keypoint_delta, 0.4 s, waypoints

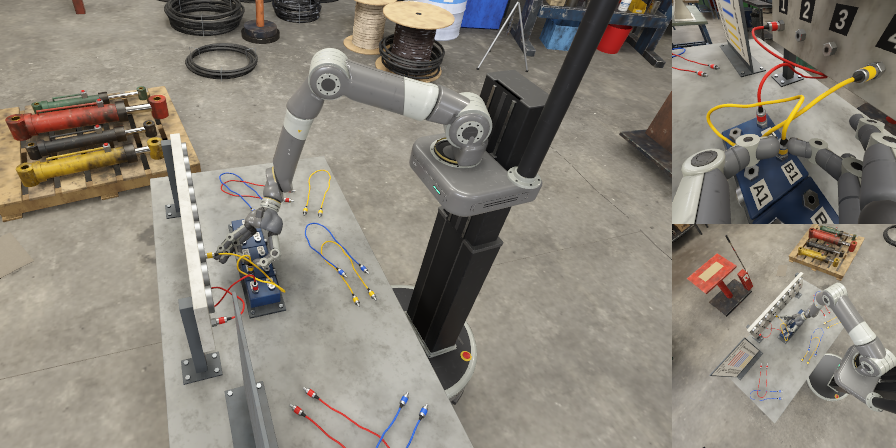R -175 1051 905, -24 52 -82, -96 -2 28, 8, tips 0 -17 158, 30 94 176, 0 14 162, -30 94 176. Base. Camera 1989, 5 69 72, 100 -8 0

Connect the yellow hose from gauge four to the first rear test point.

R500505500492500502507500497t500510494i500500500m500483489r500500500 B500500500
